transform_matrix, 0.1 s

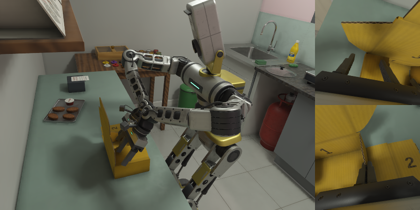R 465 -73 27, 66 -2 -75, -4 -100 -1, 3. L 511 153 115, 55 -1 -84, -2 -100 0, 69. Base. Camera 703 813 742, -39 -78 -49, -91 41 7
right matrix: 0.754 -0.037 0.656 0.465 -0.033 -0.999 -0.018 -0.073 0.656 -0.008 -0.754 0.027; gripper: 0.003
left matrix: 0.837 -0.025 0.547 0.511 -0.021 -1.000 -0.013 0.153 0.547 0.000 -0.837 0.115; gripper: 0.069
base: 0.000 0.000 0.000

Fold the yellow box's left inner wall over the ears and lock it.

right matrix: 0.752 -0.036 0.658 0.464 -0.030 -0.999 -0.021 -0.074 0.658 -0.005 -0.753 0.020; gripper: 0.000
left matrix: 0.839 -0.029 0.544 0.512 -0.023 -1.000 -0.018 0.141 0.544 0.003 -0.839 0.093; gripper: 0.070
